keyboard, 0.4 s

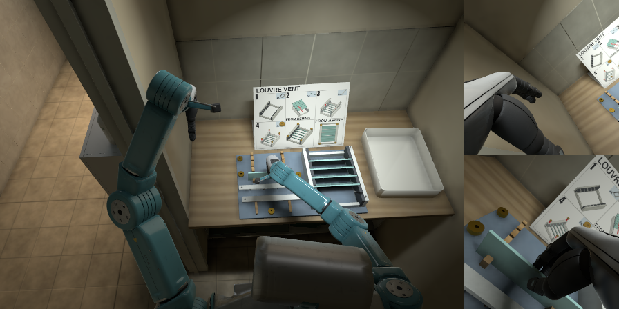R 119 1147 701, -1 100 7, -3 -7 100, 10, tips 15 34 124, 21 59 126, 4 60 125. L -128 613 544, 0 100 0, 7 0 -100, 96, tips 15 12 123, 21 -106 124, 4 -106 125. Base. Camera 1216, -3 82 57, 100 4 0

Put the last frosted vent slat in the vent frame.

R> x10 thumb 0 1 0 index 0 -3 0 middle 0 -4 0
